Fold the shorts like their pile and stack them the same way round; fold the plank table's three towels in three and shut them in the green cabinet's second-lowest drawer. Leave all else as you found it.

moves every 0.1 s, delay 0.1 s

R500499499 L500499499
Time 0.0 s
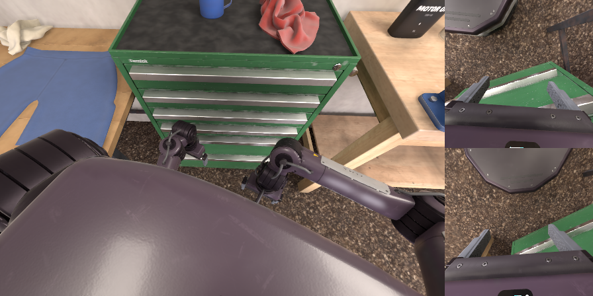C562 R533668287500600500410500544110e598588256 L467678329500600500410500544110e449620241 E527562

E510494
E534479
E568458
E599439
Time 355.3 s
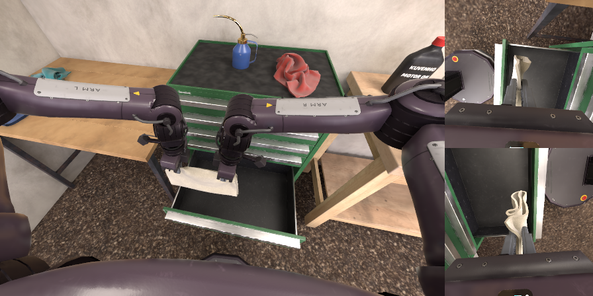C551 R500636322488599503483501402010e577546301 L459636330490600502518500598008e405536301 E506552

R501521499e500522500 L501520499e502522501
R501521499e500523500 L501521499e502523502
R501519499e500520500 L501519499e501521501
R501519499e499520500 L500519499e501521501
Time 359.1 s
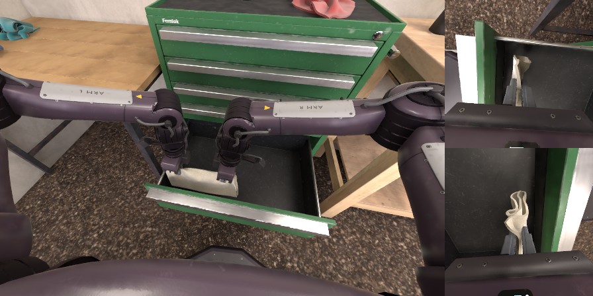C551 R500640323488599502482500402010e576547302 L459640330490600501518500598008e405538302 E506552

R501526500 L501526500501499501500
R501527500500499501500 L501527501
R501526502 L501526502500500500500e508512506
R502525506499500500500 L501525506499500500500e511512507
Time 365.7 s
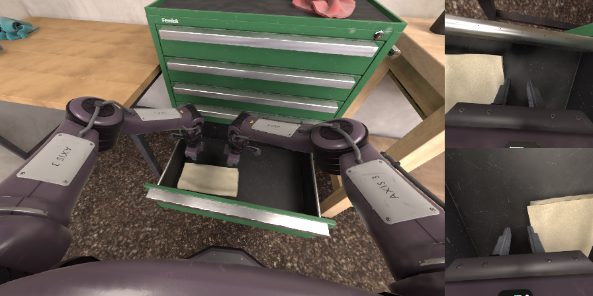C552 R509672364489598517482515403030e557567302 L466672372493598516517485597030e433563312 E506552

R496457479 L496457478e475471497
R496456475499500500500 L496457475499500500500
R495459471498500500500 L495459471498500501500
R494462467497500500500e514477498 L494462466497500501500e490489497
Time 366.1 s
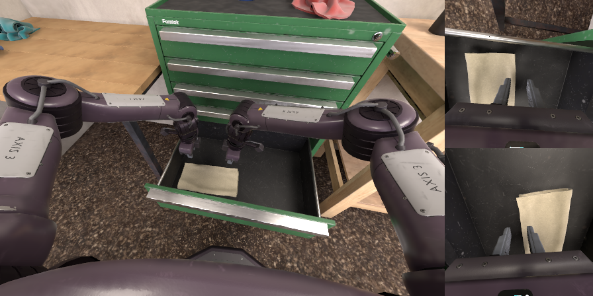C551 R507654355489598517482515403030e568556303 L464654363493598516517485597030e420551310 E506552

R494464465497500500500 L494464464497500501500e479479489
R495471467497500500500 L494471467498500500500
R496479472 L494478472497500500500
R498489484498500500500 L497489484
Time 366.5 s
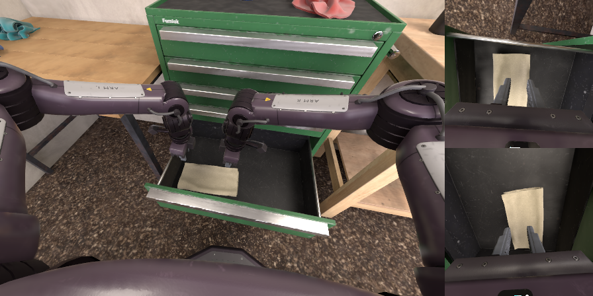C551 R505639341489599513482511402030e575547302 L461639349492599514518488598030e410541306 E506552

R499496494 L499497494
hold
hold
L501499499
hold
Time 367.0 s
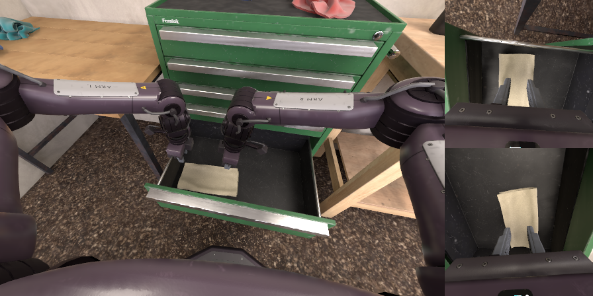C551 R504637338489599512482510402030e576546302 L461638346492599512518490598030e407540304 E506552

hold
L501499500
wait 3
L501499499
R501496499e499496500 L501496499e502497501
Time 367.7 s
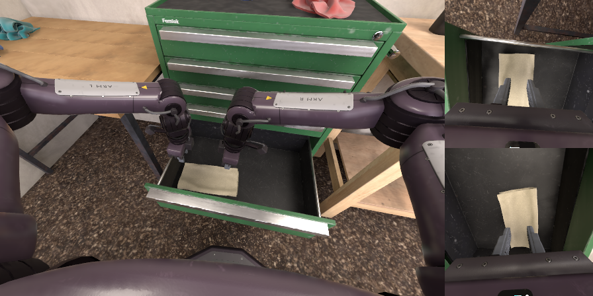C551 R504638338489599512482510402030e576546302 L461638346492599512518490598030e408540304 E506552

R501492499e499492500 L500492499e502493501
R500488500e499490500 L500488499e502490502
R500485500e499487501 L500485499e502486501
R501482499e499484500 L500482499e502484501
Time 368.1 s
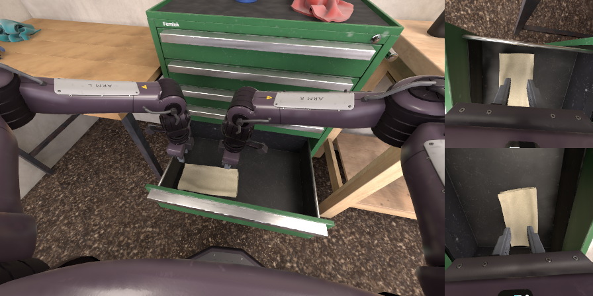C551 R504637338489599512482510402030e576545302 L461638346492599512518490598030e408540304 E506552

R501479498e500482500 L501479499e501483501
R500475499e500479500 L501475500e501480501
R500475499e499478500 L500474499e501478501
R501477500e499478500 L500476499e502478501
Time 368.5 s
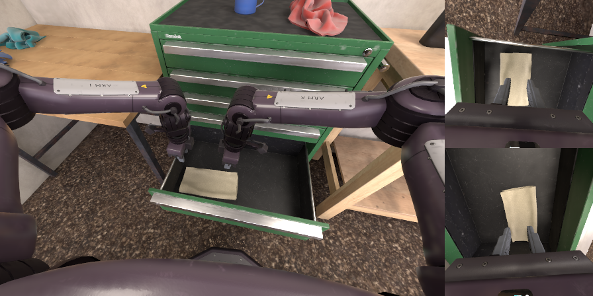C551 R504636338489599512482510402030e576545301 L461637346492599512518490598030e408540304 E506552

R501479500e499480500 L501479499e502480501
R500482499e499483500 L501482500e502483502
R500480499e499482500 L501480500e502482502
R500478499e499480500 L501478499e502479501
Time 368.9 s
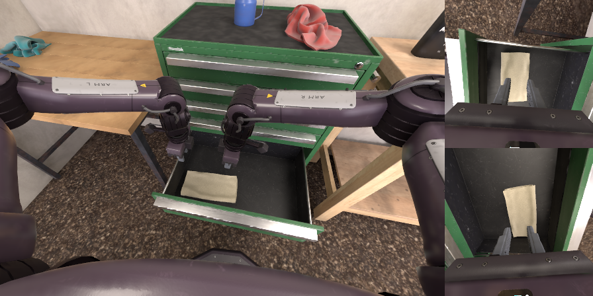C551 R504636338489599512482510402030e576545301 L461636346492599512518490598030e408539304 E506552

R501479499e499481500 L500479498e502481501
R501481499e499482500 L500481499e501482501
R501481499e499482500 L500481500e502482501
R500483499e499485500 L501482499e502484501
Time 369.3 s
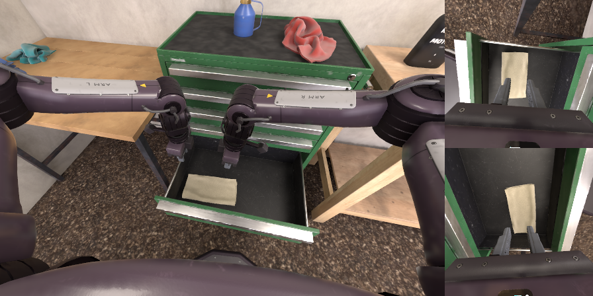C551 R504636338489599512482510402030e576544301 L461636346492599512518490598030e408539304 E506552

R500484499e499487500 L501484499e502486502
R501483499e499484501 L500482499e502484502
R501479499e499480500 L500479499e502480501
R501480499e499482500 L501480499e502482501
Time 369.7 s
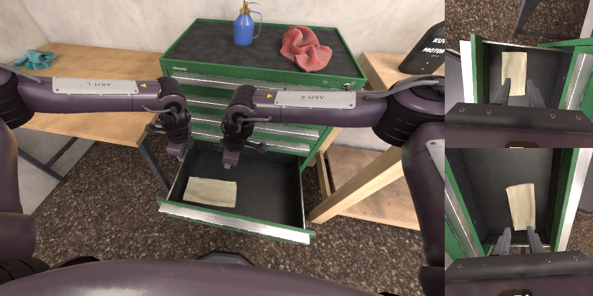C552 R504636338489599512482510402030e576545301 L461636346492599512518490598030e408539304 E506552

R500483499e499485500 L501483499e502485502
R500481499e499483501 L500481499e501483501
R500479499e499481500 L500479499e502481501
R501481499e499483500 L501481499e502483501
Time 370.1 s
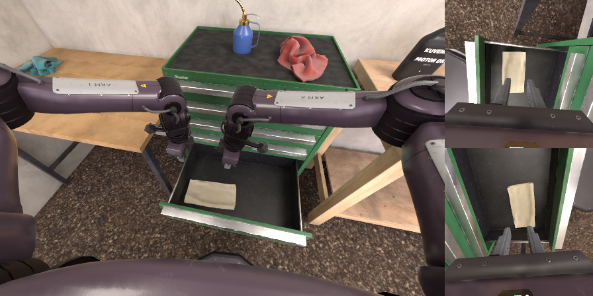C551 R504636338489599512482510402030e576545301 L461636346492599512518490598030e408539304 E506552

R501484499e499485500 L501484499e502485502
R501481499e499482500 L500481499e502482502
R500478499e499480500 L500478499e502480501
R501481499e499483500 L501481499e502483501
